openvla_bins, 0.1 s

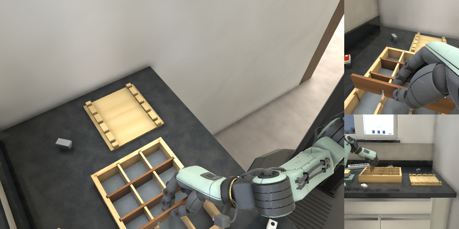R 0 228 728, -47 71 52, -54 -70 47, 1, tips 19 46 148, 30 66 150, 8 66 150, -13 51 68. Camera 1697, 1 -62 -79

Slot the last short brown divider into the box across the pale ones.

128 129 128 128 128 128 0 128 128 128 128 128 128 128 128 128 128 128 128
